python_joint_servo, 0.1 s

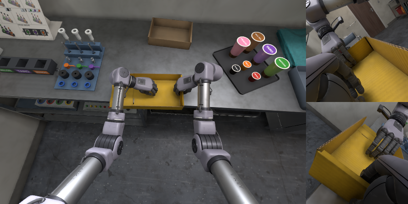R joints 33 -4 74 34 -105 -80, 555 -144 862, 0 -2 -100, -4 100 -2, 3, tips 15 40 122, 21 58 124, 5 58 124, -12 59 120, -31 59 109. L joints 29 -8 74 51 -94 -78, 546 30 858, 2 -35 -94, -1 94 -35, 4, tips 16 -39 122, 21 -59 125, 5 -59 126, -12 -59 122, -31 -60 109. Torso joints 476. Base. Head 3 69. Camera 218 3 1564, 36 2 -93, 6 -100 0
right.servo_j([0.581, -0.064, 1.300, 0.593, -1.833, -1.399])
right.gripper.move(0.003)
right.move_thumb(0.015, 0.040, 0.122)
right.move_index(0.021, 0.058, 0.124)
right.move_middle(0.005, 0.058, 0.124)
right.move_ring(-0.012, 0.059, 0.120)
right.move_little(-0.031, 0.059, 0.109)
left.servo_j([0.504, -0.132, 1.292, 0.881, -1.640, -1.359])
left.gripper.move(0.004)
left.move_thumb(0.016, -0.039, 0.122)
left.move_index(0.021, -0.059, 0.125)
left.move_middle(0.005, -0.059, 0.126)
left.move_ring(-0.012, -0.059, 0.122)
left.move_little(-0.031, -0.060, 0.109)
torso.move(0.476)
base.move(0.000, 0.000, 0.000)
head.move(0.057, 1.200)

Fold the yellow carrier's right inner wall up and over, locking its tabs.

right.servo_j([0.566, -0.049, 1.304, 0.640, -1.820, -1.401])
right.gripper.move(0.000)
right.move_thumb(0.016, 0.043, 0.121)
right.move_index(0.021, 0.056, 0.124)
right.move_middle(0.005, 0.057, 0.124)
right.move_ring(-0.012, 0.058, 0.120)
right.move_little(-0.032, 0.059, 0.109)
left.servo_j([0.477, -0.128, 1.284, 0.879, -1.630, -1.374])
left.gripper.move(0.040)
left.move_thumb(0.015, -0.003, 0.126)
left.move_middle(0.005, -0.058, 0.125)
torso.move(0.474)
